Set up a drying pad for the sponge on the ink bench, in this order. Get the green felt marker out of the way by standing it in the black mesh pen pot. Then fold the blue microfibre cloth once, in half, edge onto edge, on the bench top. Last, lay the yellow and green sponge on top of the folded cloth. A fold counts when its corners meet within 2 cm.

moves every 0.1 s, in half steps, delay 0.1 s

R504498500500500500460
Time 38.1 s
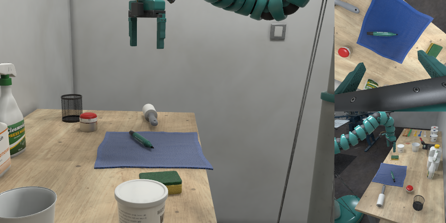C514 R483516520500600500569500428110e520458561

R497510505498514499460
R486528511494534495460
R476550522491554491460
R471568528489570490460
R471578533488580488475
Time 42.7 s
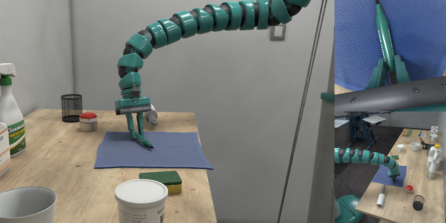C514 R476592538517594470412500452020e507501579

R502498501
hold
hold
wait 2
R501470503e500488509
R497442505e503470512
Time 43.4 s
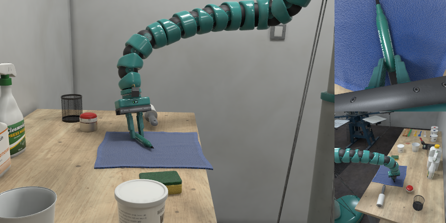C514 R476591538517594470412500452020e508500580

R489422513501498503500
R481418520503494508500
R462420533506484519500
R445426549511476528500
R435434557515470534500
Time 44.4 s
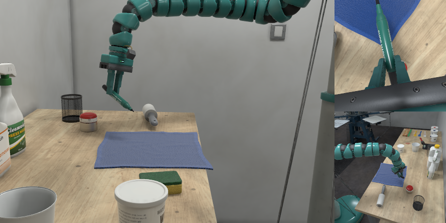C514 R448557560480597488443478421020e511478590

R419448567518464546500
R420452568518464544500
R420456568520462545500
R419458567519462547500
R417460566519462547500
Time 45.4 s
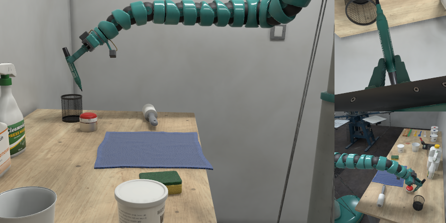C514 R404535594422559479522494403020e510495614

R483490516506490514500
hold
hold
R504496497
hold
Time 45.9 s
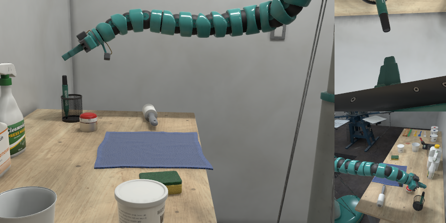C514 R400534597419553476529500404000e509499615

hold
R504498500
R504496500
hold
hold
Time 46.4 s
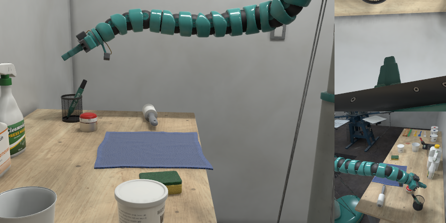C514 R400533597419553476529500404000e509498614

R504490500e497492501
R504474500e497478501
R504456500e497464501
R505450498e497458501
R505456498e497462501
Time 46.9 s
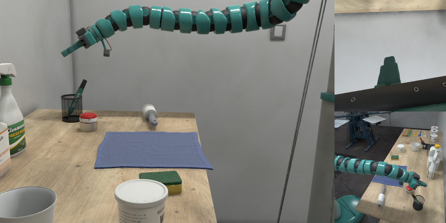C514 R400527597419553476529500404000e509492615

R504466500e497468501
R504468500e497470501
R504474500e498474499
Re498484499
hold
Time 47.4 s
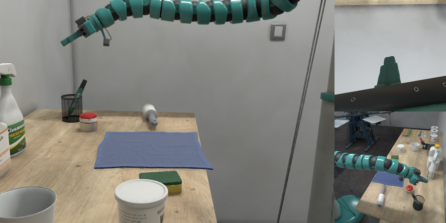C514 R400519597419553476529500404000e509485615

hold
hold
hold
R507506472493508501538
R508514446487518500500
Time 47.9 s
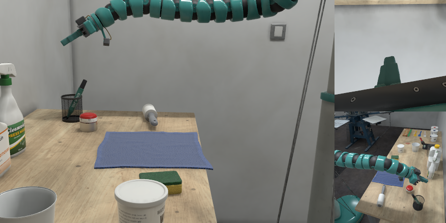C514 R400520595418553477527498404000e509485614

R510518429485522499500
R511520432485524499500e496470454
R515522432484524501500
R518520431484522501500e512524439
R519520429482522500500e517566433
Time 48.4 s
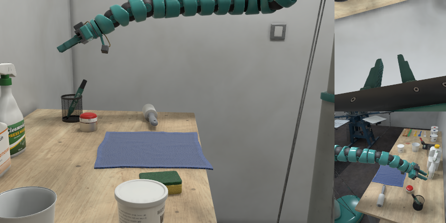C514 R402526579415551486508486401038e511484599

R519520434482524500500e520576423
R523522434482526500500e521568415
R529524432482526500500e528568405
R536526426480528499500e532572389
R545532422479530498500e539572379
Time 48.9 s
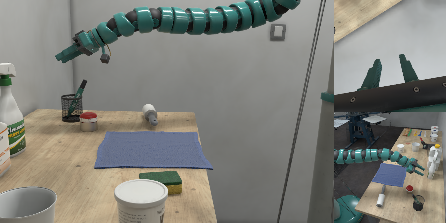C514 R408532561413550496487469406038e519502576

R554536415479530498500e543564379
R563536415478528496500
R569534413478526494500
R574536416481522493500
R575532419482518491500
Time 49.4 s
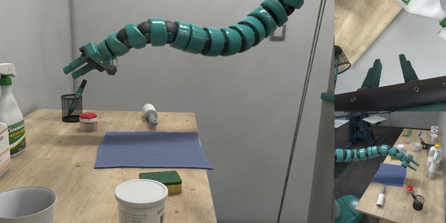C514 R423542539416554506463452420038e532515548

R580534421483516489500
R584534423484512488500
R588534425487508485500e553502450
R589528427488504483500
R594530430489502481500
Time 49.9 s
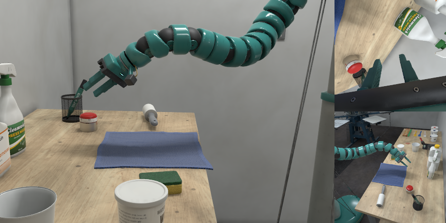C514 R444552520423564507449446433038e548518533

R597532434493500479500
R596530435495496478500
R599530437498494477500
R601532442500494478500
R605530444501492476500
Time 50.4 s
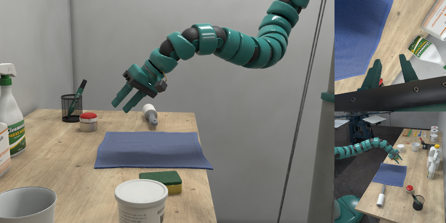C514 R470561504437578502440453435038e563518523

R607528445504490473500
R608528448507490472500
R610530451509488473500
R611526454510488474500
R613526459513488473500
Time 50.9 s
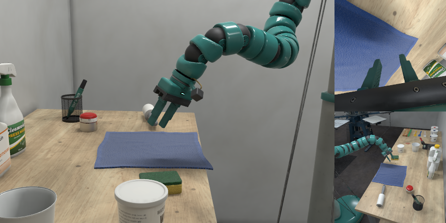C514 R498569492456590502437471428038e576515516

R611526463516486472500
R610526466519486474500
R601522471518488477500
R579514478512490484500
R552508485510494489500
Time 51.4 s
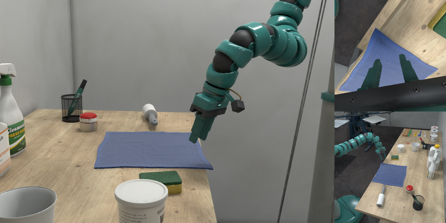C514 R525576484475596512441495420038e584514511

R526502493505496494500
R508500497
hold
hold
R500518500500506500500
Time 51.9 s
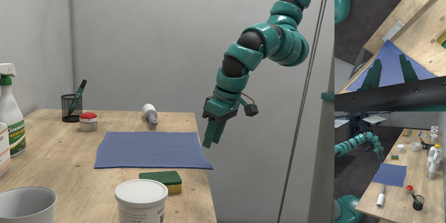C514 R529577483479597515442500418038e584514510

R498540504500512500500e484532501
R496550505500514500500e480538504
R496546505499512502500
R500540504500508500500
R503530504498506499500
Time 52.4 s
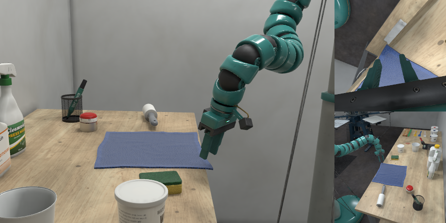C514 R528588484480596517435500424038e580522511

R504524500
R504522500500500500500
R504514502
hold
hold
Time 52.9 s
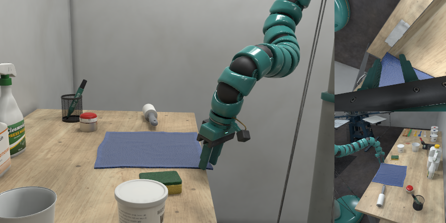C514 R528593484481597518433500425038e579524512

hold
R503498499500500500462
hold
hold
hold
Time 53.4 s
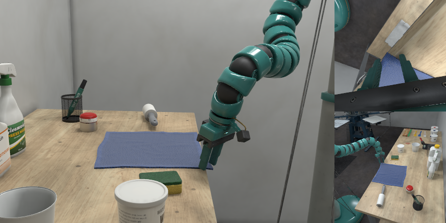C514 R528593484481597517433500425033e578524512

hold
hold
hold
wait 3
R503490499499500502538
R503482499
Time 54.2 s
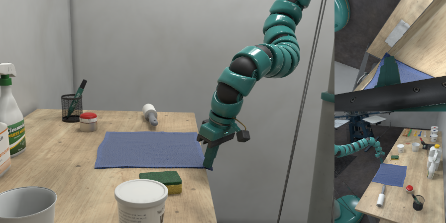C514 R528593484481597517433500425000e579524512

R504486500500500500500
R502492501
R502498501
R502504501
R504512500
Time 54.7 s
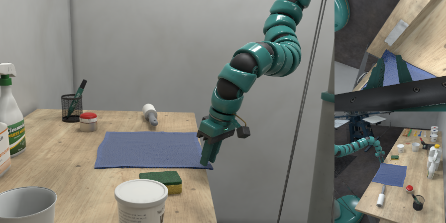C514 R528591484481597517433500425038e579523512

R504516500
R504512502
hold
hold
hold
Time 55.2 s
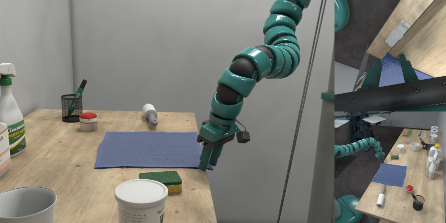C514 R528594484481597517433500425038e579524512

R503498499500500500490
R503498499500500500490
R503498499500500500490
hold
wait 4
R502498501500500500490
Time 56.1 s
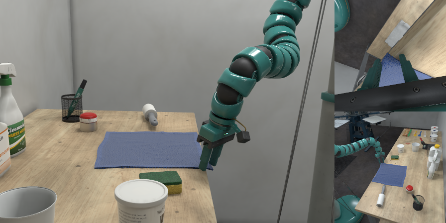C514 R528594484481597517433500425028e579524512

R502498501500500500490
R502498501500500500490
R503498499499500502491
R503498499499500502494
hold
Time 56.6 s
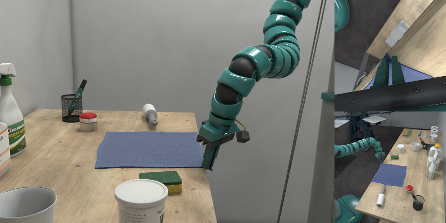C514 R528594484481597517433500425004e579524512

R502500501500500500495
hold
hold
R503498499
hold
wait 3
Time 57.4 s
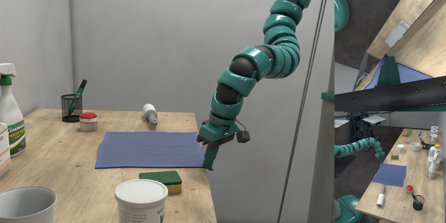C514 R528594484481597517433500425000e579524512

hold
hold
R504500500
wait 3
R502486501499496497538
R499474502496490494500
R493478505493476488500
R491490509487466480500
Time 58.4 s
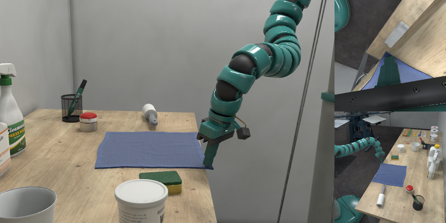C514 R527591484484598513440501420001e578523513

R489496508486460478500
R490500506486462478500
R495506506491472482500
R498512504494484488500
R502516501495492496500
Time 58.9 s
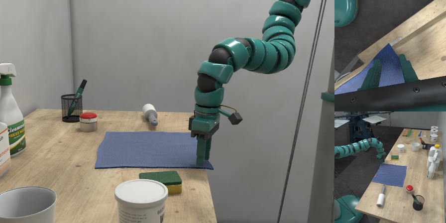C514 R525592486499600501464500407038e569522519

R502518501498498499500
hold
R502506501
hold
hold
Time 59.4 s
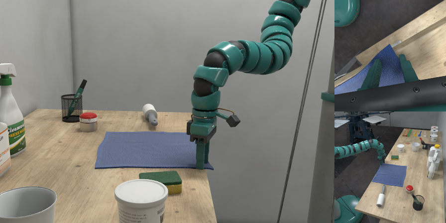C514 R525594486500600500466500406038e568523520

R502506501500500500490
R502506501500500500490
R504506502500500500490
hold
hold
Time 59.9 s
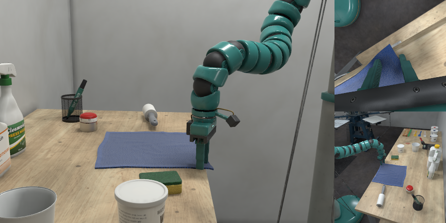C514 R525594486500600500466500406033e567522520

R503506499499500502490
R503506499499500502490
R503506499500500500490
hold
R503506499499500502490
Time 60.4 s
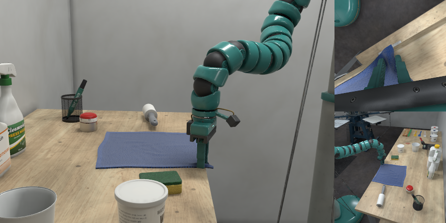C514 R525594486500600500466500406019e567522520

R504506500499500502490
R504506500500500500495
R504506500500500500495
hold
hold
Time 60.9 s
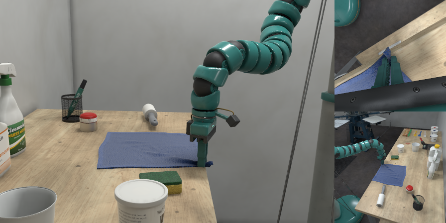C514 R525594486500600500466500406006e568523520

hold
R503480508501500503500
R500450518502500505500
R500424531503500508500
R503414544506500512500
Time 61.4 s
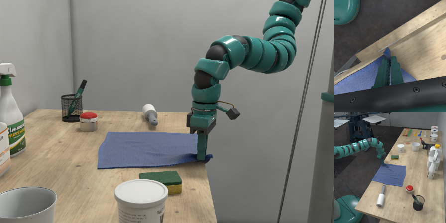C514 R524585489497600500467499406005e574519518

R504418560506500512500
R504428575506502510500
R502440588506502510500
R503454595507500508500
R503472599506500510500
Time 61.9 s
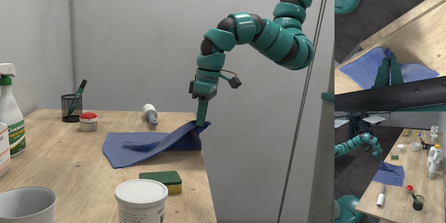C514 R524567512487599503467499406005e585514517

R501486603506500510500e524502518
R502504606506500510500e524510525
R504522602506502510500e521522530
R506540594506502510500e523534536
R505550582506500510500e523546540
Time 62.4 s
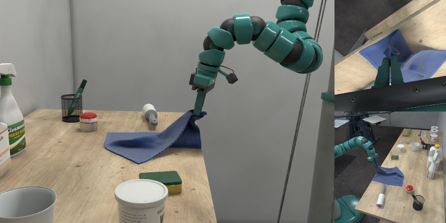C514 R523571535479598506467499406005e590518524

R506554565505500507490e519548538
R504550546
R503550530501500503500
R503550521501500503500
R505546518e507532521
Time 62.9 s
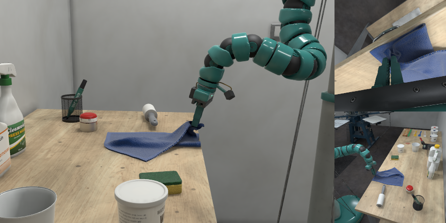C514 R523585547476597509467500406005e593528532

R504540515e506530521
R503524508
hold
hold
hold
R504498500500500500533
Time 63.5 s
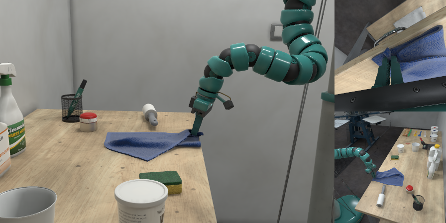C514 R524591549476597509467500406005e594532535

hold
hold
hold
hold
hold
R501498512
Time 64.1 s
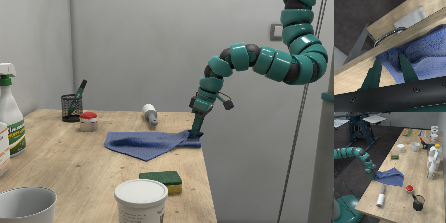C514 R524591549476597509467500406038e594532535

R501496534
R501496554
R500496560
R501480554e485492513
R501454538e483466494
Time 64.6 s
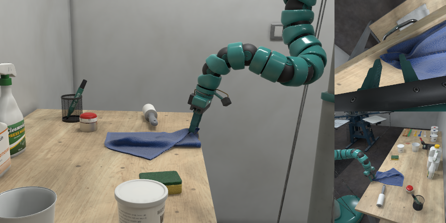C514 R523589561476597508467500406038e591532539

R495440515500494500500e479462488
R485438490500484500500e475464483
R473454460502472501500e472474480
R460480427500456500500e471486482
R450494411500446500500e465494485
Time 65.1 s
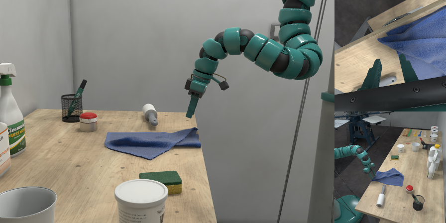C514 R517577555475597503487500401038e585525535

R446498405500442500500e460496487
R449498404499442502500e459496489
R451500403499442502500e455496492
R449498404497442501500e446492496
R450498402497442501500e439490497
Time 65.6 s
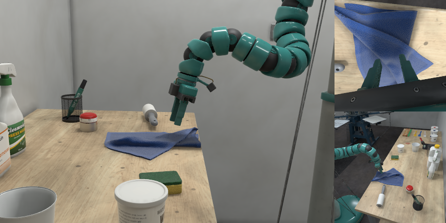C514 R503577530477597491538501408038e573523532

R450498402497442501500e433488501
R450496402497442501500
R451496405497442501500
R455498409497444501500
R463498424497454501500
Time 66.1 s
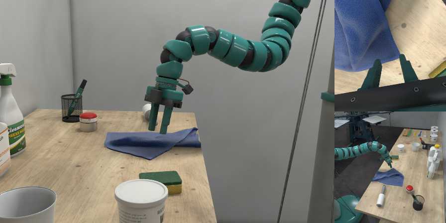C514 R490578505485597481580500439038e553519533

R472496442497464501500
R486498464496478500500
R496498485
R504498495497498501500
hold
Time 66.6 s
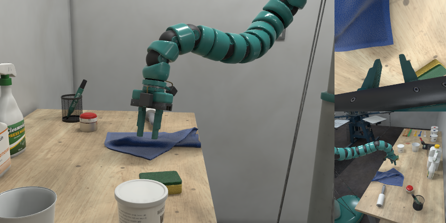C514 R486578497488597477589500454038e543516537

hold
R504520500500498500500
R506540501500494500500
R508550502500494500500
R507546503500494500500
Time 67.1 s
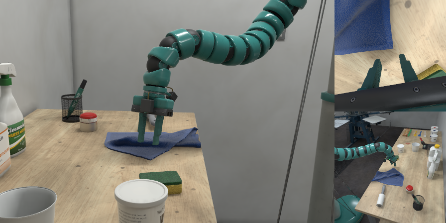C514 R487586497489597477591500458038e542519538

R508538502
R505528498499498502500
R503524499
R504520502
R504512502
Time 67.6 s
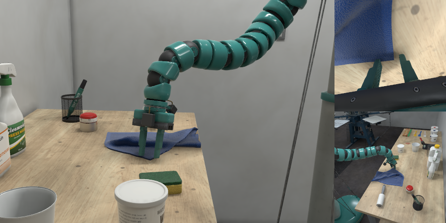C514 R487593497489597476591500459038e542523540

hold
hold
R502504501501500498462
hold
hold
